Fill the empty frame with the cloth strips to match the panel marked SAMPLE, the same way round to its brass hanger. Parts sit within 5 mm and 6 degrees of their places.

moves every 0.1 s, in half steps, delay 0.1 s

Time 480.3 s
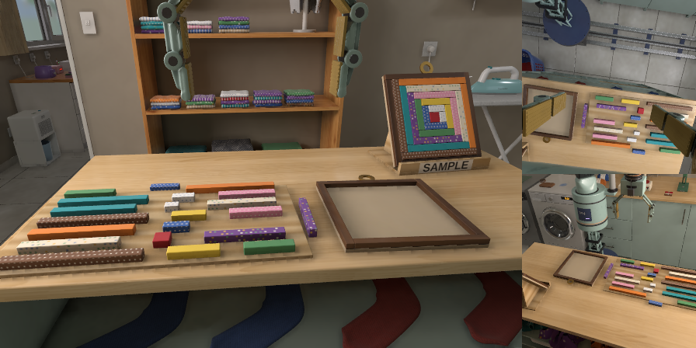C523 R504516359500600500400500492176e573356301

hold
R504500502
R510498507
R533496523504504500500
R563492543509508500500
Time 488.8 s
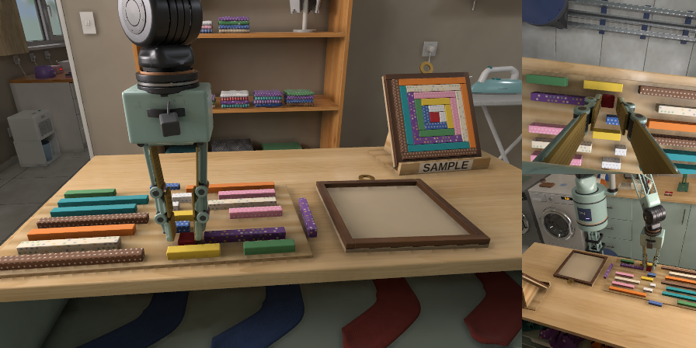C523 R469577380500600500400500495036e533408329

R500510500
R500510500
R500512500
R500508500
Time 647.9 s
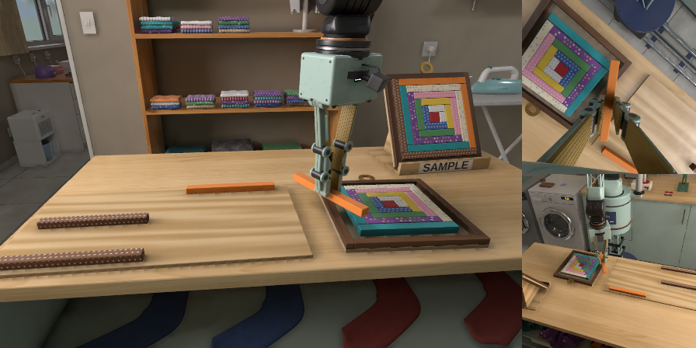C523 R543566403498600500414498448018e559377351

R632502517498534495500
R631502519500534496500
R631504519500534496500
R632510517500534496500
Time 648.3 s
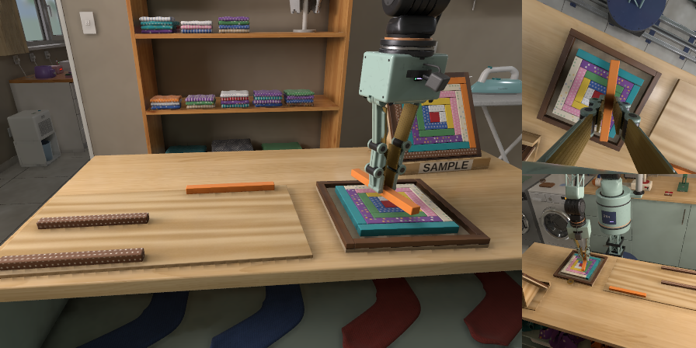C523 R572567407498600500404498472018e578377354

R630516518500534496500
R613520516500528496500
R588520513500522496500
R552516508501514494500
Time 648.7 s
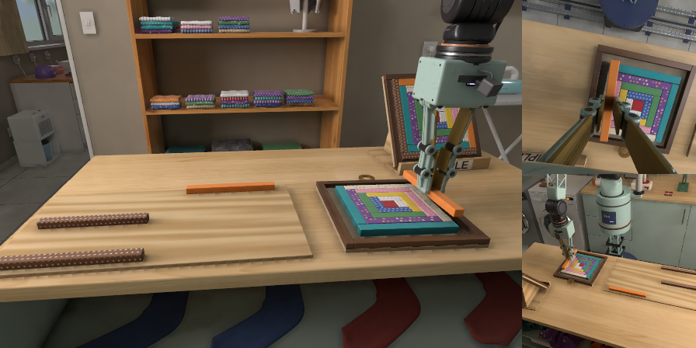C523 R596570410498600499400497493018e595380358

R524510505
R505506503
R500504500
hold
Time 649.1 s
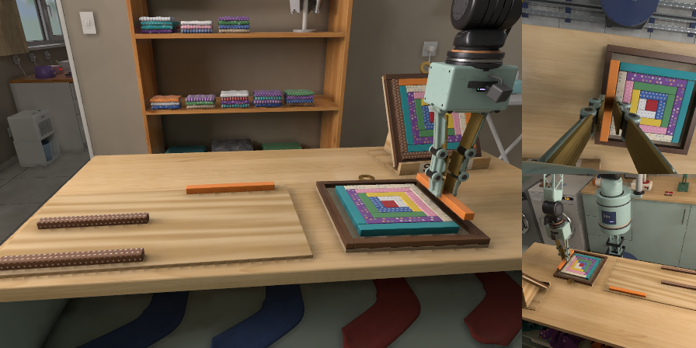C523 R599572411500600500400500495018e596381359

hold
R500506500
R500512500
R499516502
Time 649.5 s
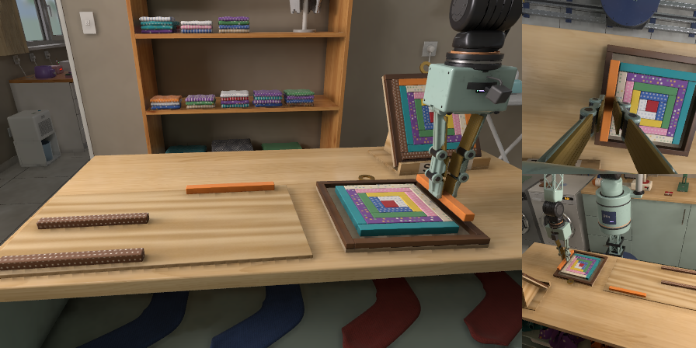C523 R599573411500600500400500495018e596382360

R497514501
R497508501
R498504499
R496502498
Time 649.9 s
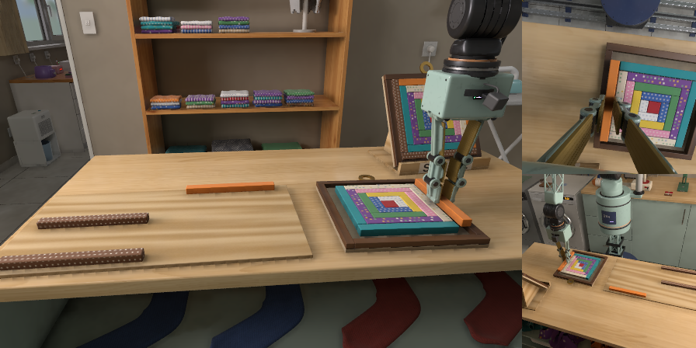C523 R598575411500600500400500495018e595384361

R496502500
hold
R500502500
R500504500
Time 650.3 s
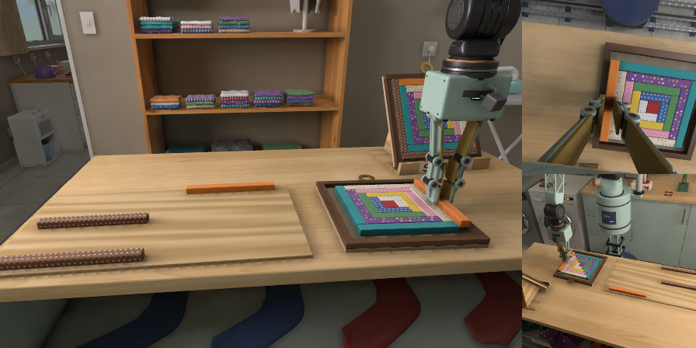C523 R598576411500600500400500495018e595384361

R500504500
R500504500
hold
hold
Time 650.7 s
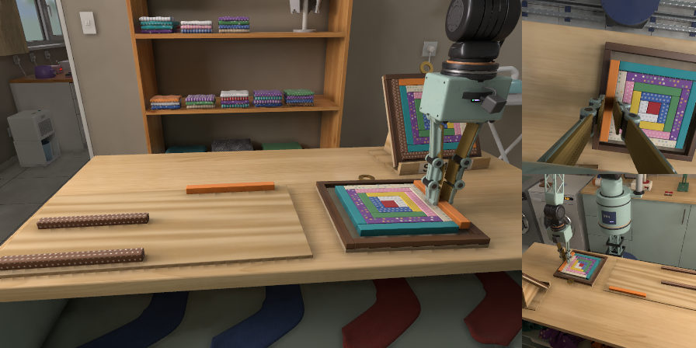C523 R598577411500600500400500495018e595385362

R500500500500500500510
R500500500500500500507
hold
hold
R500502500
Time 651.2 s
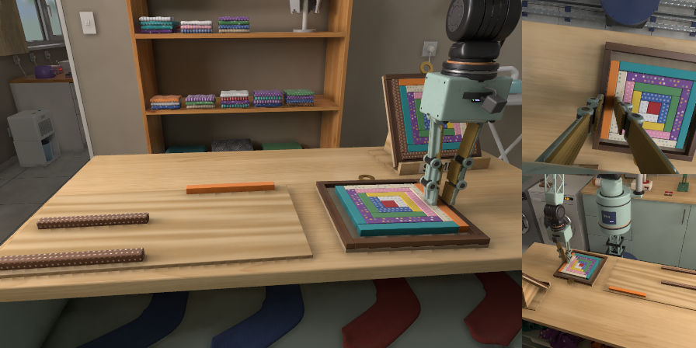C523 R598576411500600500400500495026e595385362

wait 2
R500492500
R500482500
R493472501500498500500
R480468504500492500504
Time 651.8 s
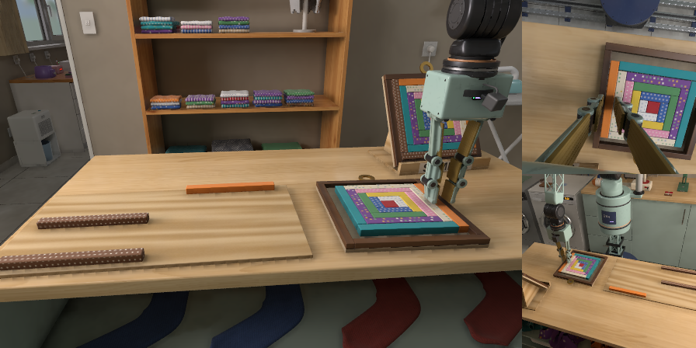C523 R598574411500600500400500495026e595382359

R447472512500478500500
R412478519500464500500
R390488523500456500500
R382492526500452500500
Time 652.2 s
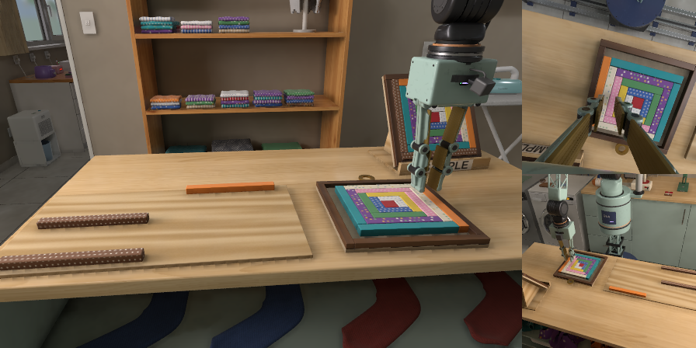C523 R584568413500600500403500476026e583380358

R379498527499450502500
R379500527499450502500
R380500525501452503500
R378500524501452503500
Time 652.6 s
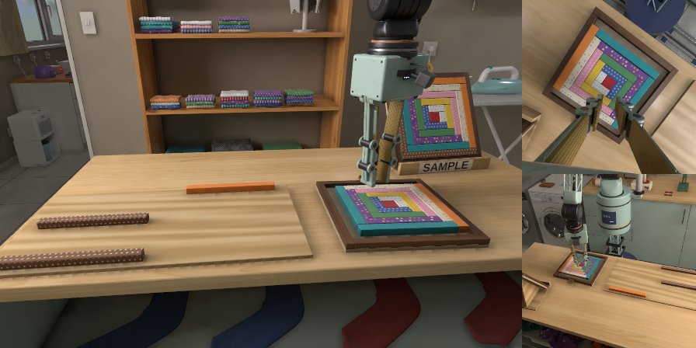C523 R558568419501600499418501442030e566383358

R378500524501452503500
R379502527500450504500
R380502525500450504500
R380502525502452505500
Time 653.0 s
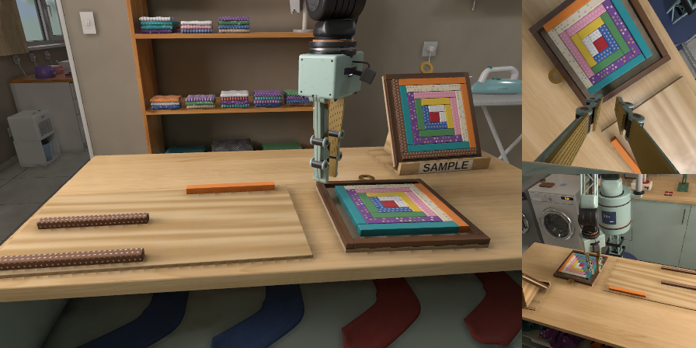C523 R532568424502600499445500417030e549388359

R379502527503452504500
R381504528503452504500
R379510527500452504500
R383512524500452504500
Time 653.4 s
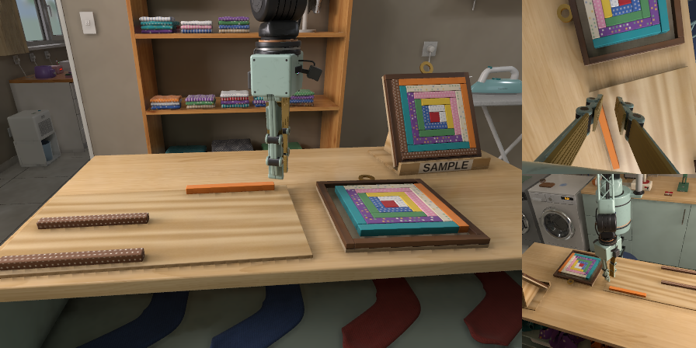C523 R506568430502600499478500402030e534396359

R400516521503458504500
R420516516503468504500
R452512512502482505500
R479510507502492505500
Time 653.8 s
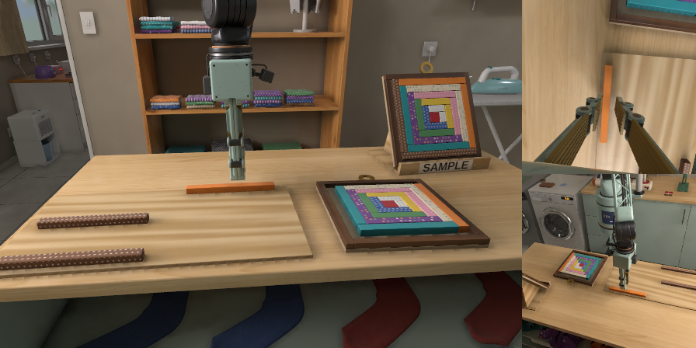C523 R486571434502600499507499400030e524404360

hold
R500500500503500504500
hold
hold
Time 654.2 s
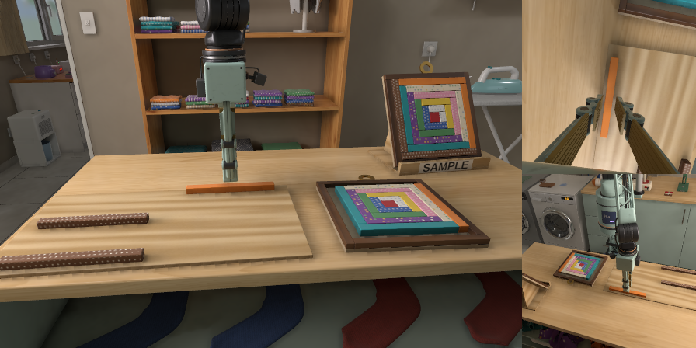C523 R485572434500600500509500400030e524404360

R502508501
R502518501
R500526500
R500524500
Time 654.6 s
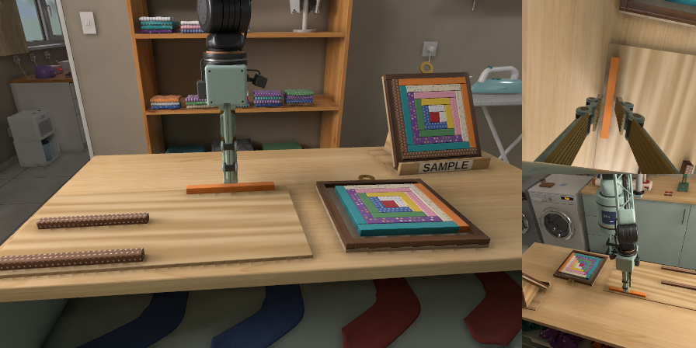C523 R485574434500600500509500400030e524406361

R500520500
R500516500
R500510500
hold
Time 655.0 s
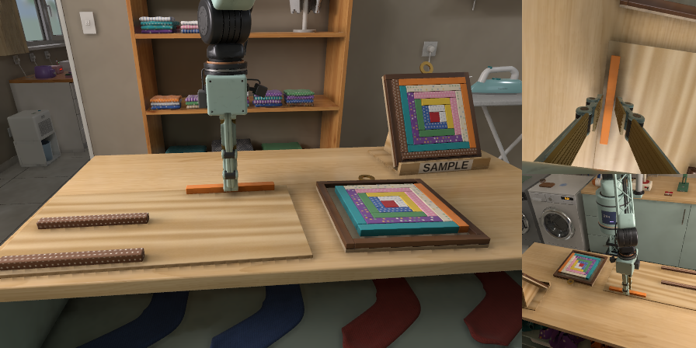C523 R485578434500600500509500400030e523408363

hold
R500500500500500500481
hold
hold
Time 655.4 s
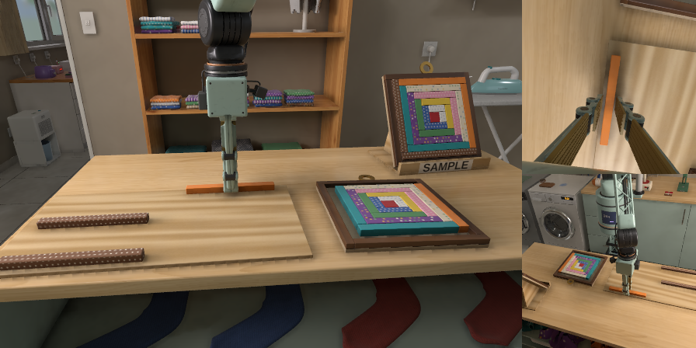C523 R485579434500600500509500400022e523409363

hold
hold
hold
R500496500
R500486500
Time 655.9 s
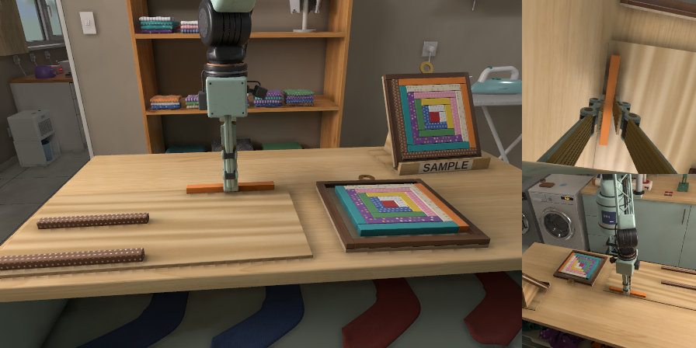C523 R485579434500600500509500400018e523408363

R501472498
R507460499
R520456501
R553460502
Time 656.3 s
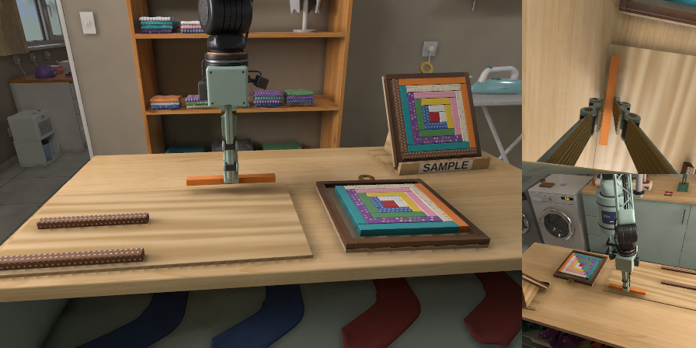C523 R487571434500600501509501400018e525403360

R588468504
R612482505498502499500
R619490504
R622496503498502499500
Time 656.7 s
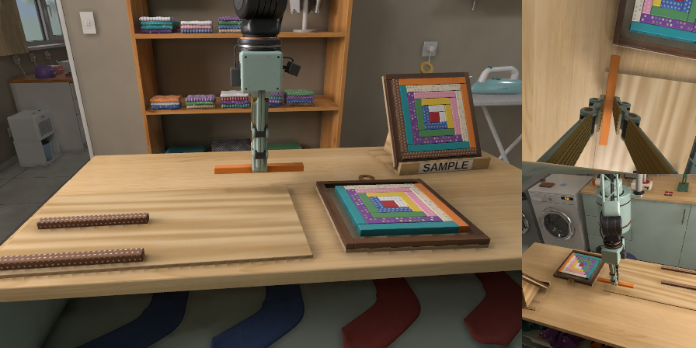C523 R509567435499600501508501400018e539395360

R622498503499502497500
R622500503
R621502505499502497500
R622502503499502497500
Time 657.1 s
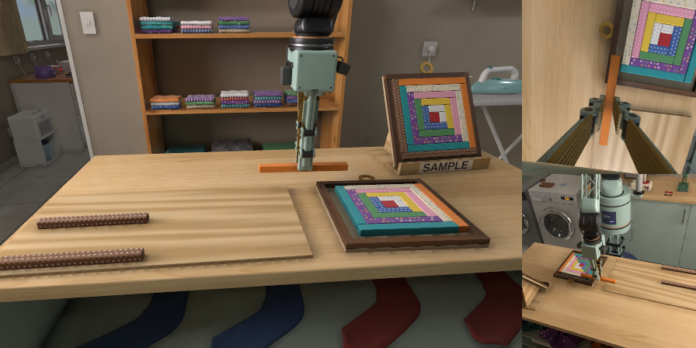C523 R535566436498600501507501400018e555391363

R622504503499502497500
R619510504
R617514503500502496500
R602520502
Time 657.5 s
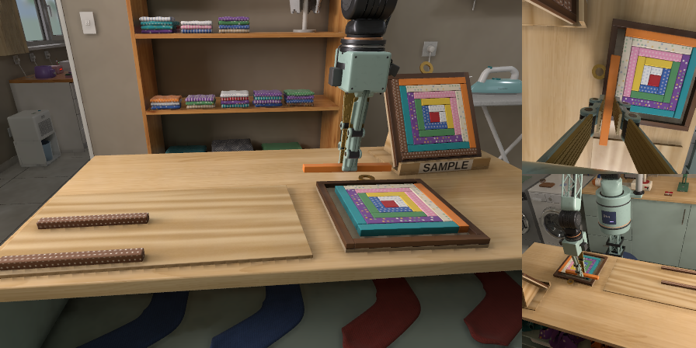C523 R561568436498600500505500400018e572390365

R580518502499502497500
R548516502
R521512502
R504506500
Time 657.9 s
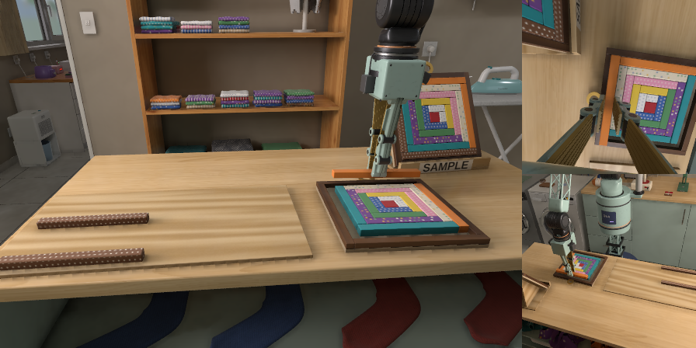C523 R573572437498600500504500400018e579392367

hold
R500500500501500498500
R500498500
hold
